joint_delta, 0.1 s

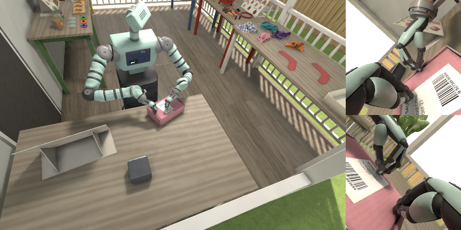R joints 62 48 -66 121 28 -67 88, 506 -24 885, 37 22 -90, 77 46 43, 0, tips 13 44 102, 19 41 104, 7 44 105. L joints 37 36 -22 112 80 -65 3, 507 65 894, 22 -36 -91, -47 78 -42, 0, tips 10 -42 102, 17 -40 105, 3 -44 105. Torso joints 205. Base. Camera 1215 -290 1839, -53 31 -79, 42 90 7

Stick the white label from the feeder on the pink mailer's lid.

R499496497493499506498500t502508495i498495497m497493498 L503476480498462505516501t505481490i499515493m501509495 B500500500
